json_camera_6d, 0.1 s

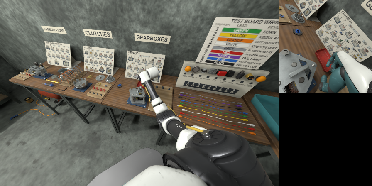R 51 -70 828, 1 69 72, -22 -70 67, 16, tips 17 26 106, 17 69 108, 7 44 74, -10 41 66, -22 39 59. Base. Head -29 46. Camera 688, 0 -69 -72
{"arm": {"position": [0.051, -0.070, 0.828], "rotation": [-0.976, 0.162, -0.147, -0.219, -0.705, 0.675], "gripper": 0.016, "thumb": [0.017, 0.026, 0.106], "index": [0.017, 0.069, 0.108], "middle": [0.007, 0.044, 0.074], "ring": [-0.010, 0.041, 0.066], "little": [-0.022, 0.039, 0.059]}, "base": [0.000, 0.000, 0.000], "head": [-0.499, 0.801]}

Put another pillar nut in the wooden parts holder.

{"arm": {"position": [-0.003, -0.058, 0.818], "rotation": [-0.968, 0.186, -0.171, -0.252, -0.698, 0.670], "gripper": 0.016, "thumb": [0.017, 0.026, 0.106], "index": [0.017, 0.070, 0.108], "middle": [0.007, 0.044, 0.074], "ring": [-0.010, 0.041, 0.065], "little": [-0.021, 0.039, 0.059]}, "base": [0.000, 0.000, 0.000], "head": [-0.499, 0.800]}
